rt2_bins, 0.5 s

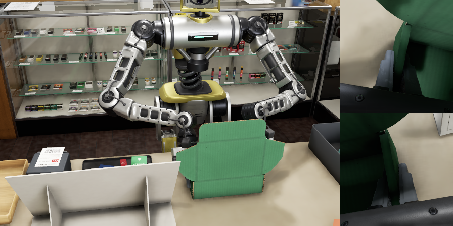R 516 -119 31, 55 0 -83, -3 -100 -1, 9. L 523 106 48, 54 -1 -84, -3 -100 -1, 9. Base. Camera 1477 -344 818, -87 14 -47, 15 99 0

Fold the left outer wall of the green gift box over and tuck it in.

0 128 128 128 128 128 128 255 128 132 112 157 127 128 199 128 128 128
